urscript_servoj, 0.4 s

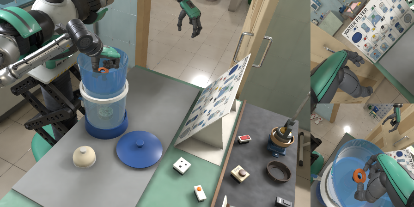R joints 91 69 -57 121 118 -81 -27, 386 -156 268, 0 0 -100, 13 99 0, 19, tips 16 23 106, 17 71 107, 6 44 68, -10 41 60, -22 40 54. L joints 119 76 -90 106 90 -72 16, 526 318 268, 0 0 -100, -96 27 0, 66, tips 15 -6 124, 24 -87 125, 6 -87 125, -10 -40 66, -21 -39 60. Torso joints 214. Base. Camera 812 -761 800, -26 70 -67, 90 42 9
servoj([1.5909, 1.2012, -0.9890, 2.1091, 2.0660, -1.4056, -0.4643]) # right
rq_move(203) # right
set_thumb([0.016, 0.023, 0.106]) # right
set_index([0.017, 0.071, 0.107]) # right
set_middle([0.006, 0.044, 0.068]) # right
set_ring([-0.010, 0.041, 0.060]) # right
set_little([-0.022, 0.040, 0.054]) # right
servoj([2.0737, 1.3331, -1.5663, 1.8536, 1.5731, -1.2499, 0.2772]) # left
rq_move(80) # left
set_thumb([0.015, -0.006, 0.124]) # left
set_index([0.024, -0.087, 0.125]) # left
set_middle([0.006, -0.087, 0.125]) # left
set_ring([-0.010, -0.040, 0.066]) # left
set_little([-0.021, -0.039, 0.060]) # left
set_torso([0.214])
set_base([0.000, 0.000, 0.0000])

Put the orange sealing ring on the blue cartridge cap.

servoj([1.5604, 1.2341, -0.9814, 2.1256, 2.0654, -1.3519, -0.5061]) # right
rq_move(214) # right
set_thumb([0.016, 0.026, 0.106]) # right
set_index([0.017, 0.069, 0.106]) # right
set_little([-0.021, 0.040, 0.054]) # right
servoj([2.0733, 1.3328, -1.5665, 1.8527, 1.5732, -1.2495, 0.2767]) # left
rq_move(79) # left
set_thumb([0.015, -0.007, 0.124]) # left
set_index([0.024, -0.088, 0.125]) # left
set_base([0.000, 0.000, 0.0004])
